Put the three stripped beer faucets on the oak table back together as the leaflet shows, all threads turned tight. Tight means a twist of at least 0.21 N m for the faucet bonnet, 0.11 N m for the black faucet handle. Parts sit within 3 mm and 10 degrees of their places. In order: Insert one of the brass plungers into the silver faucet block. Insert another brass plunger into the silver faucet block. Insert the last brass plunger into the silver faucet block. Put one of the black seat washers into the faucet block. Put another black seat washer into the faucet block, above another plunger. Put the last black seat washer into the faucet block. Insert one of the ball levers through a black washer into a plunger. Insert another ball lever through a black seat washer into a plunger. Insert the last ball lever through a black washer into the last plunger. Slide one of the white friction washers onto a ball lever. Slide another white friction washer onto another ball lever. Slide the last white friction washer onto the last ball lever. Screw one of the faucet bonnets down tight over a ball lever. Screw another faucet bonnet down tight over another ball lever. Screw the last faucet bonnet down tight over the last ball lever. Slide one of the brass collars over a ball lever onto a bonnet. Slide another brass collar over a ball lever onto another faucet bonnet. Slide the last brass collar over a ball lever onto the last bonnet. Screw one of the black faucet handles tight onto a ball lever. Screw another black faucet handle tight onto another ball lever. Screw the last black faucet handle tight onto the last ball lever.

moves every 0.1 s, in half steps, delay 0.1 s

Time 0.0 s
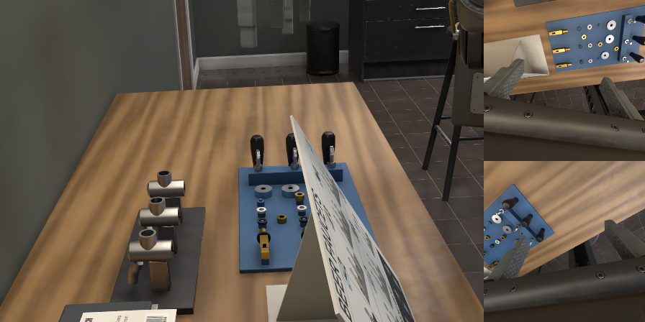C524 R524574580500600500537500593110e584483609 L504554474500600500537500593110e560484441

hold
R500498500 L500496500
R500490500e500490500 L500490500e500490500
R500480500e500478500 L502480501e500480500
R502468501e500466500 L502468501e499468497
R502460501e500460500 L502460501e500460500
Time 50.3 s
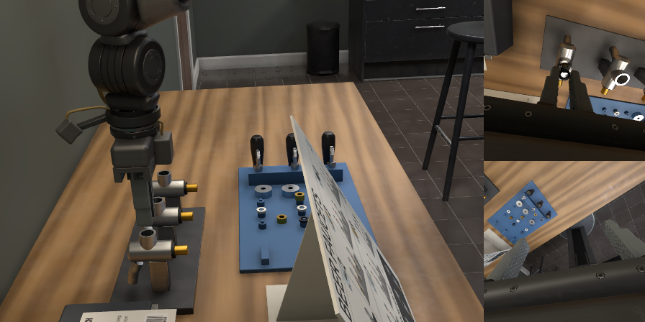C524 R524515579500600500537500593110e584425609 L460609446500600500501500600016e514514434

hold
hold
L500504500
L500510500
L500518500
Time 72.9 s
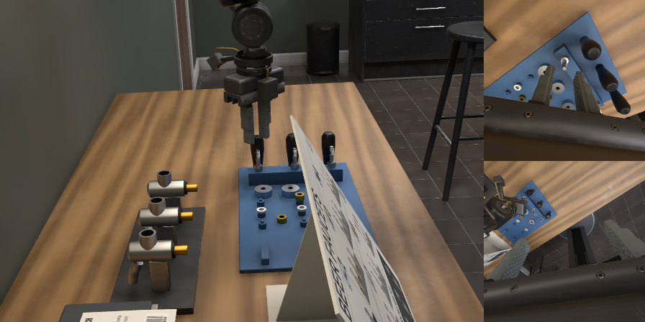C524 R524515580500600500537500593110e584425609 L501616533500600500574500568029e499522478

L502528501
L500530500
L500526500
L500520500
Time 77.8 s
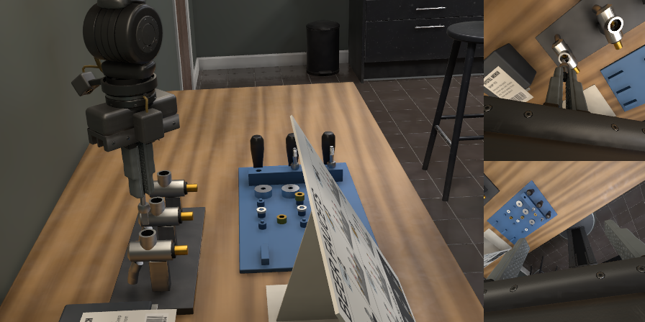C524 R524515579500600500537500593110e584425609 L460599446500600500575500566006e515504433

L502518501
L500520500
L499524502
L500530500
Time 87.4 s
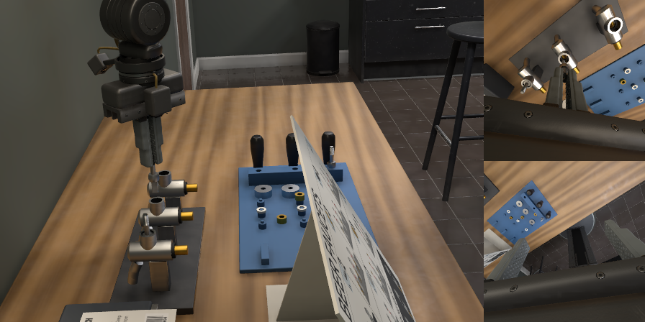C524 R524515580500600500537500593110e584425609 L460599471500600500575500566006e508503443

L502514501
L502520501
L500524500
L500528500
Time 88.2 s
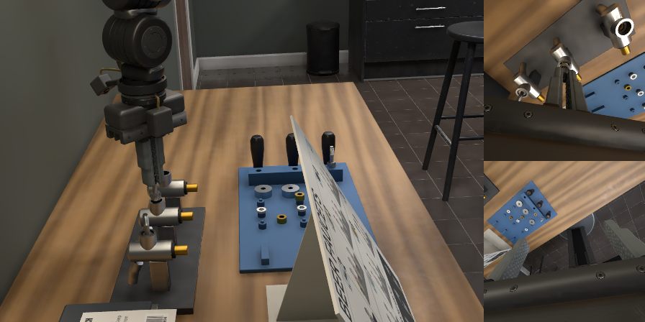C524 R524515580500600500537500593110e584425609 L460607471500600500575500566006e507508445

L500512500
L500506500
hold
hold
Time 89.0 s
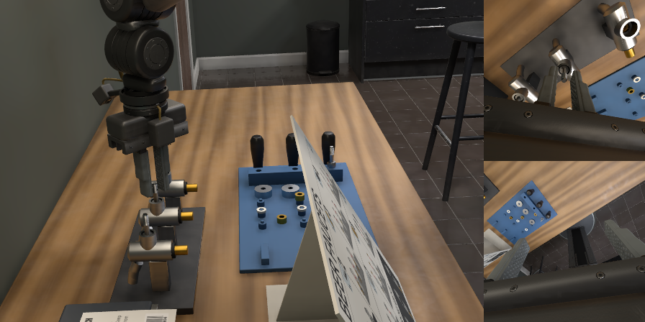C524 R524515580500600500537500593110e584425609 L460611471500600500575500566020e507509446

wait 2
L500488500
L501474503
L508458507
L518450516500502500508
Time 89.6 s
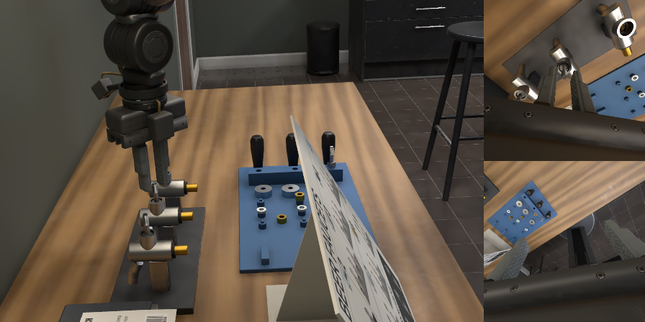C524 R524515580500600500537500593110e584425609 L461607471500600500575500566020e507508445

L540450533
Re500498500 L564460551e510472482
L580472565
L585480570
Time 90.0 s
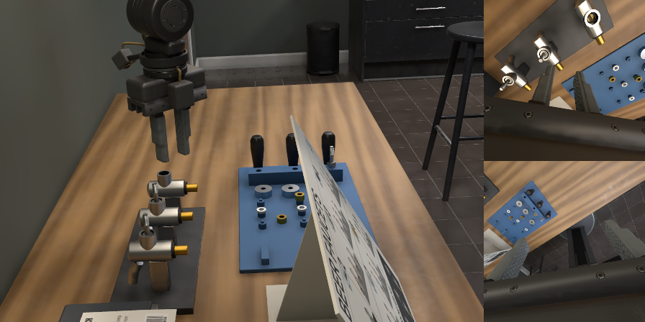C524 R524515579500600500537500593110e584425609 L470598479499600500575500566028e509503441

L588490573
L588496573501502498500
L589502572
L587504571501502498500e477502539
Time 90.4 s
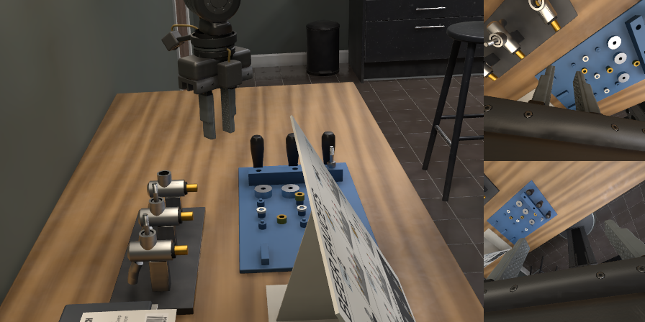C524 R524515580500600500537500593110e584425609 L487596494499600500576500565028e509502442

L587508571
L586510573
L588514573501502498500
L587518571
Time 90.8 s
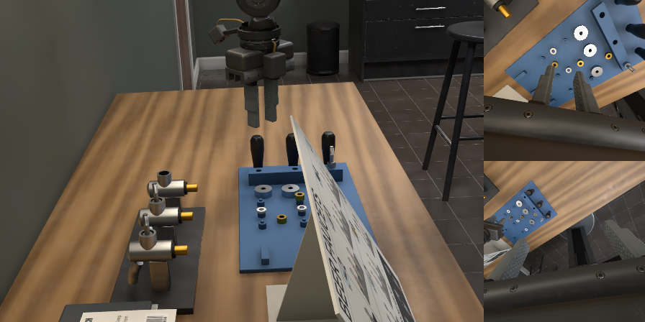C524 R524515580500600500537500593110e584425609 L505598508500600500576500565028e504504451

L586524568
L584528568500502500500e475518607
L578534564e480512617
L570540557e490528606
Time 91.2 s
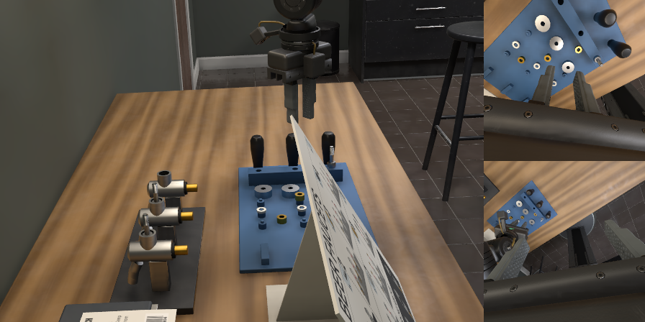C524 R524515579500600500537500593110e584425609 L522603522500600500577500564028e499509470

L560544550e499542585
L549542538
L534536525
L522532517
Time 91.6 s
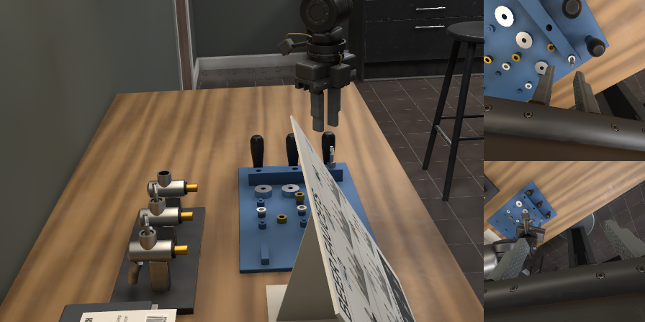C524 R524515580500600500537500593110e584424609 L534612531500600500577500564028e498516489

L510520509
L505512504
hold
hold
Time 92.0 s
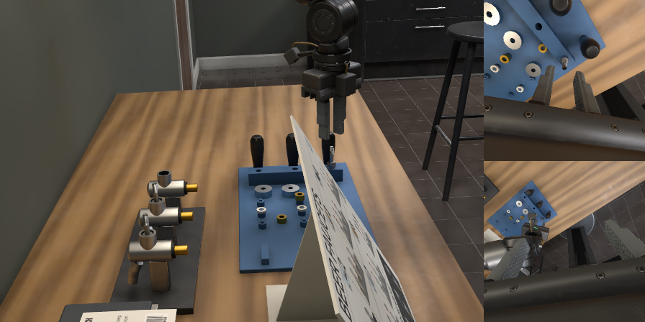C524 R524515580500600500537500593110e584424609 L536616533500600500577500564028e499520493

hold
L500506500
L502514501
L503524499
L502530501
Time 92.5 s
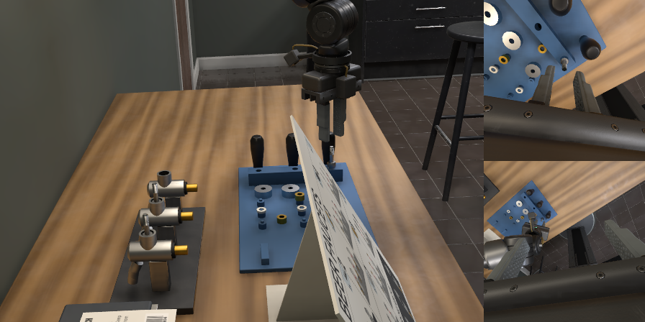C524 R524515580500600500537500593110e584424609 L536617533500600500577500564028e499522492

L500530500
L501526498
L498520499
L500514500
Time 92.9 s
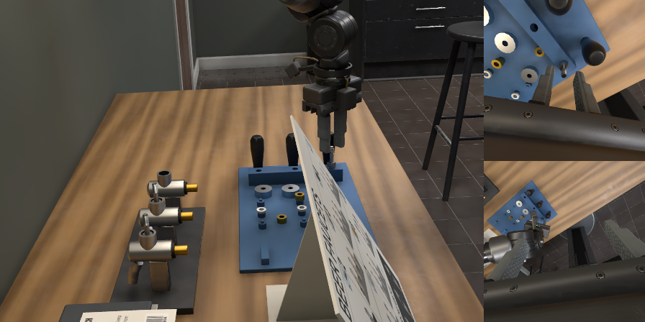C524 R524515580500600500537500593110e584424609 L536623533500600500577500564028e500527492

hold
L500502500
hold
L500500500500500500472
hold
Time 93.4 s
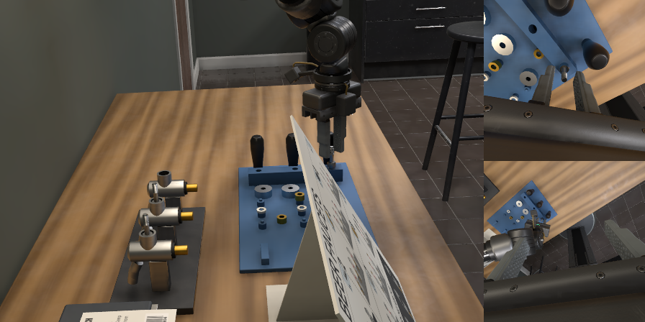C524 R524515580500600500537500593110e584424609 L536625533500600500577500564028e500528491

hold
hold
hold
hold
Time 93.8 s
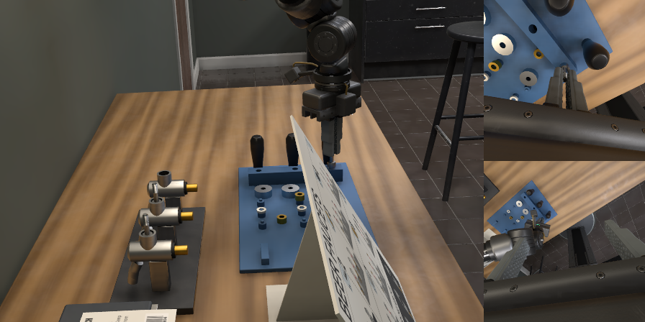C524 R524515580500600500537500593110e584424609 L536625533500600500577500564006e500528491

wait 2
L502488501
L500472500
L500448500
L496430499e486438506
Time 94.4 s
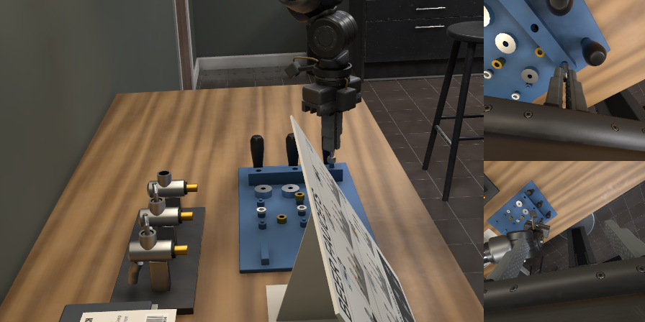C524 R524515580500600500537500593110e584424609 L536621533500600500577500564006e500526492

L478424489
L457430478
L431442466
L413450456
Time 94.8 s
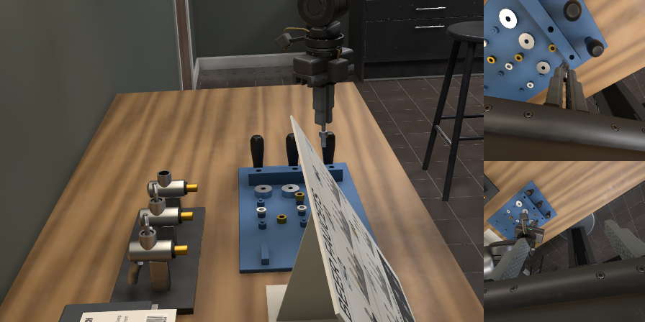C524 R524515580500600500537500593110e584425609 L530607530500600500577500563006e497514488

L404460451500502500500
L402466451
L402472453
L399476454e515470440
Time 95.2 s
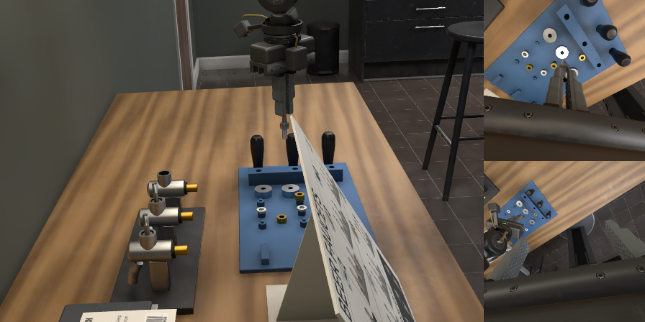C524 R524515579500600500537500593110e584425609 L511599520500600500578500563006e499504469

L398480451e514474448
L398482450e513480458
L396486449500500500500e510486474
L396490449
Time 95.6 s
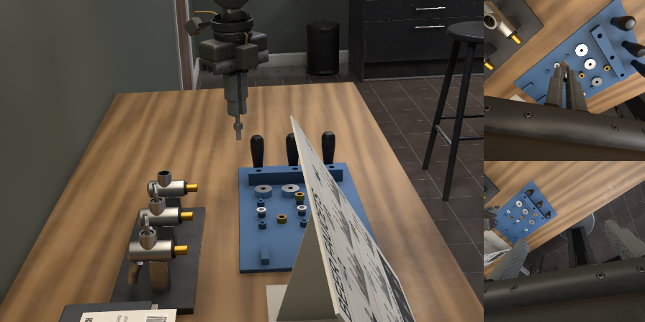C524 R524515580500600500537500593110e584425609 L490595510500600500578500563006e501499458

L400498452
L409504457
L421510463
L437514468
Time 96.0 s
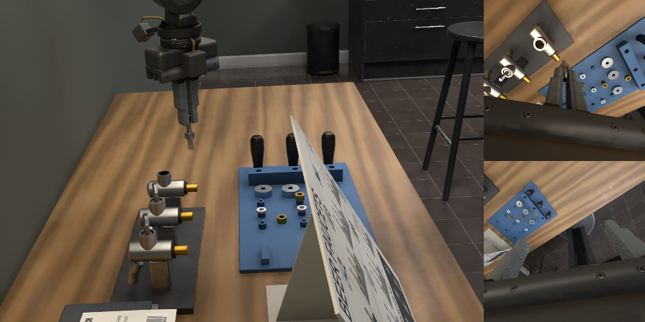C524 R524515579500600500537500593110e584425609 L470595501501600501578499563006e502498456

L455516478
L467516484
L481512492499502502500
L492508498
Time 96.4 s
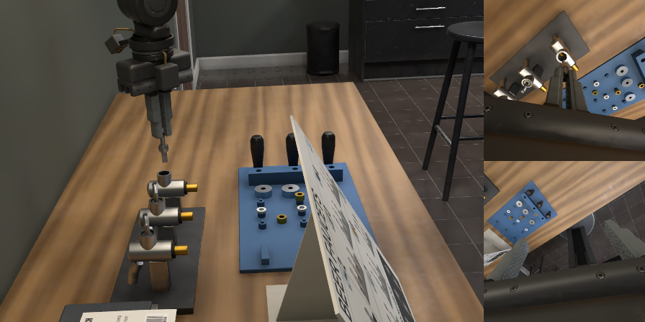C524 R524515580500600500537500593110e584425609 L461598496500600500578499563006e501500459

hold
hold
hold
L502508501
L502516501
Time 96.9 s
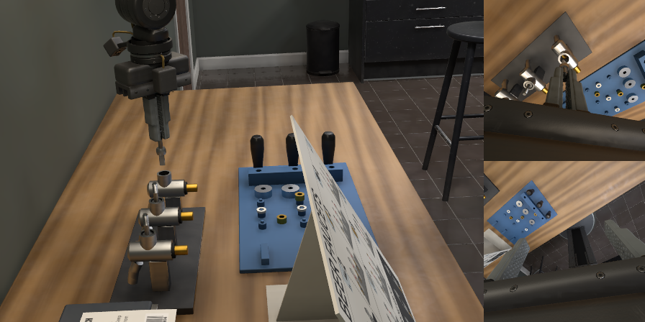C524 R524515580500600500537500593110e584425609 L461599496500600500579500562006e501501460

L502522501
L500522500
L500528500
L502532501e500514508
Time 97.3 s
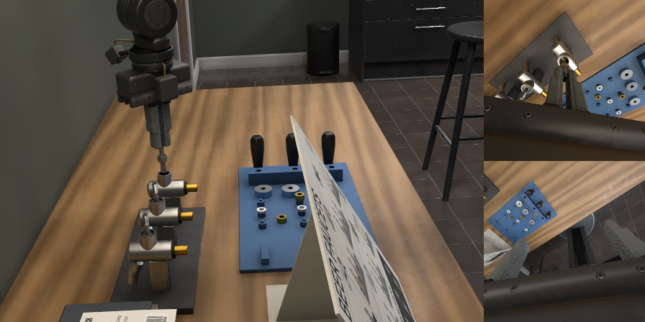C524 R524515580500600500537500593110e584425609 L461603496500600500578500562006e501505461

L502530501e497512510
L501526498
L500518500
L500512500
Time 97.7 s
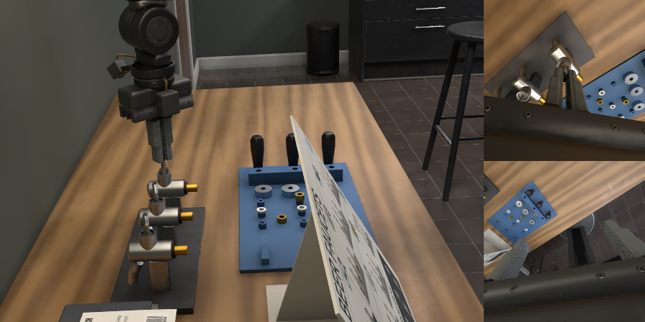C524 R524515580500600500537500593110e584425609 L461609496500600500578500562006e500507462

L501506503
hold
L502500501
hold
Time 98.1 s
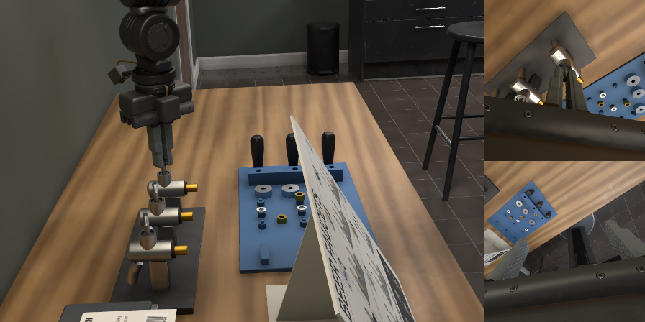C524 R524515579500600500537500593110e584425609 L461610496500600500578500562006e500508463

hold
L500500500500498500515
hold
hold
hold
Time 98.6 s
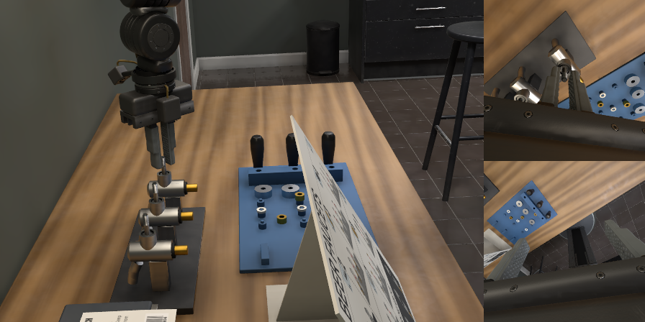C524 R524515580500600500537500593110e584425609 L461611496500600500578500563021e500508462

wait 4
L500486500
L502472501
L512456502
L527452502500500500510
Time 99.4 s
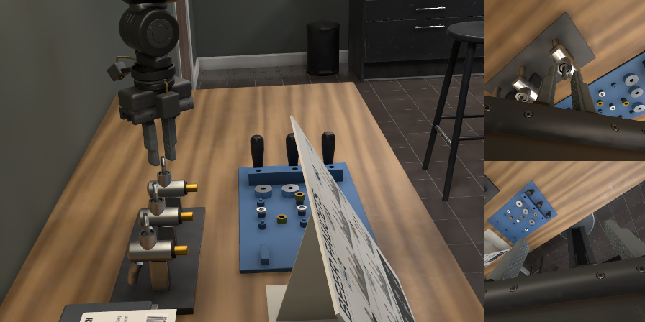C524 R524515580500600500537500593110e584425609 L461608496500600500578500563021e501506462

L547462502
L566482504
L583506503e514498462
L589522505e512510468
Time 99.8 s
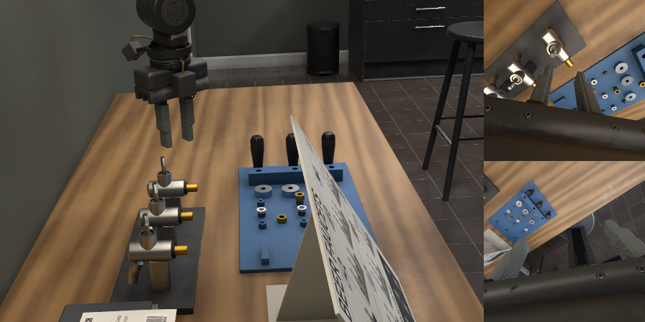C524 R524515580500600500537500593110e584425609 L470601497499600500578500563031e503502455

L589542505e508520480
L588556506e506532487
L580568506501498498500e506546494
L570574503e504550499
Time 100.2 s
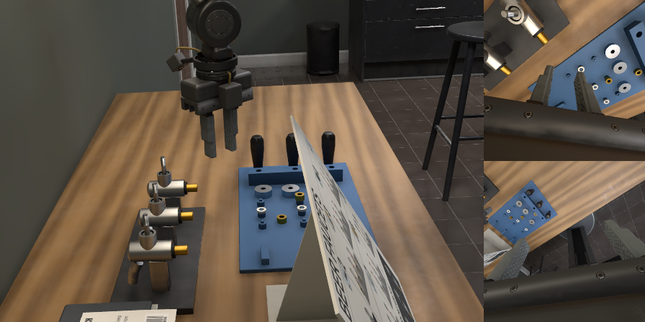C524 R524516580500600500537500593110e584425609 L489610498499600500578501563031e505508450

L553572504
L541568502
L526554504
L516544501
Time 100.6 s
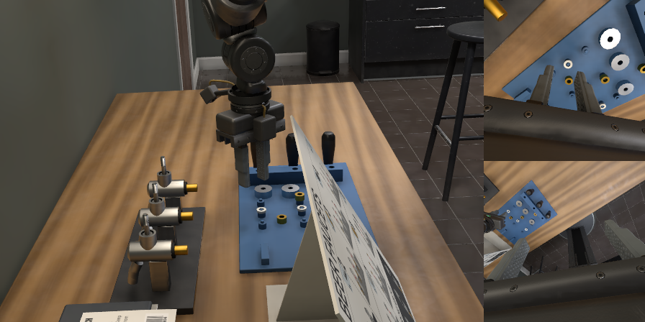C524 R524515579500600500537500593110e584425609 L499623498500600500577500563031e505515451

L508526500
L502514501
L500504500
hold
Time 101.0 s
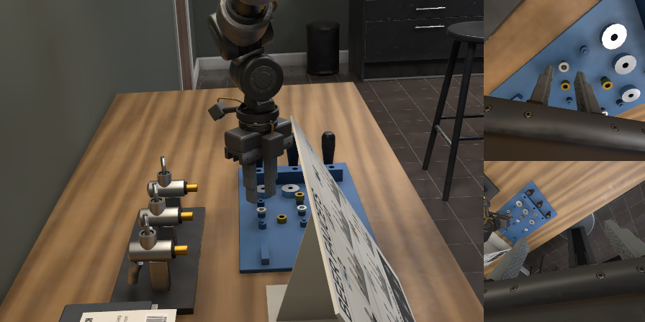C524 R524515580500600500537500593110e584424609 L501630499500600500577500563031e506520452

hold
hold
L500506500
L500514500
L500522500
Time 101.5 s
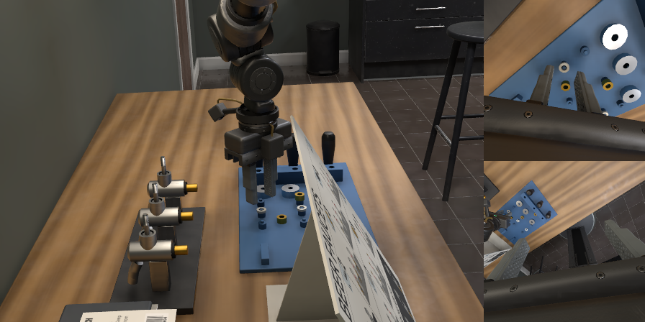C524 R524515580500600500537500593110e584425609 L501630498500600500577500563031e506521452

L499526502
L499522502
L502514501
L500506500
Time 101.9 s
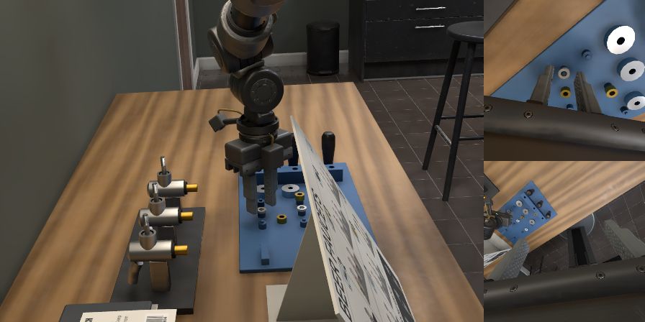C524 R524515580500600500537500593110e584425609 L501635499500600500577500563031e506524453

hold
hold
L500500500500500500481
hold
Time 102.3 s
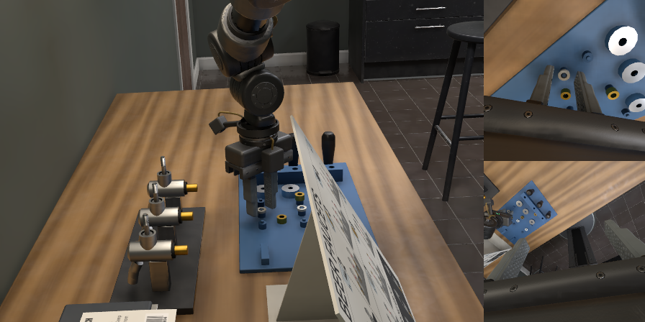C524 R524515580500600500537500593110e584424609 L501635499500600500577500563031e506524453

hold
hold
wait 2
L500486500500500500494
L497470495
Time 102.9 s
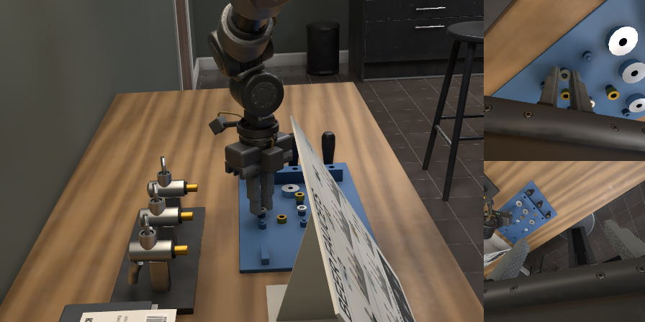C524 R524515580500600500537500593110e584424609 L501635499500600500577500563016e506524453

L485450481
L473436464e505446464
L460430448
L451432435
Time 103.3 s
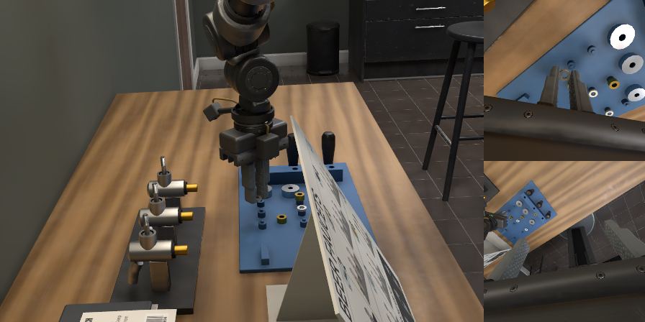C524 R524515580500600500537500593110e584425609 L498627495500600500577500563016e507518448

L445438426
L440442423
L439446420
L437448420
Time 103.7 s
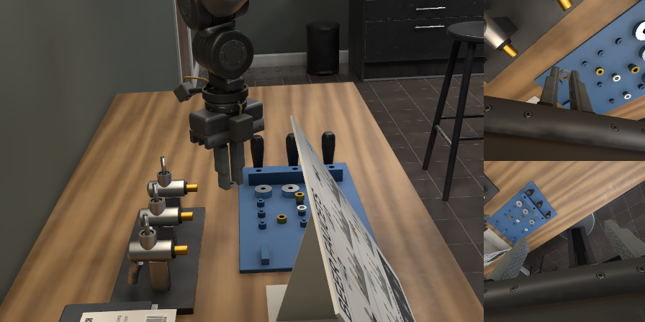C524 R524515579500600500537500593110e584425609 L487614481500600500577500563016e511508438

L436454417500502500500e514468475
L434458417e509474484
L435468419e502482492
L440478423497500501500
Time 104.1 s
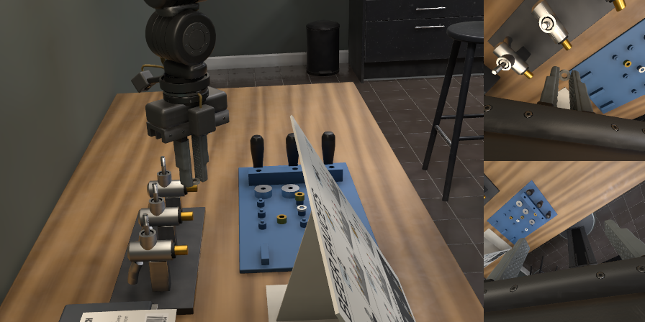C524 R524515580500600500537500593110e584425609 L474604464501600501578499562016e515502432

L448488431
L458494445
L469500459
L479504473
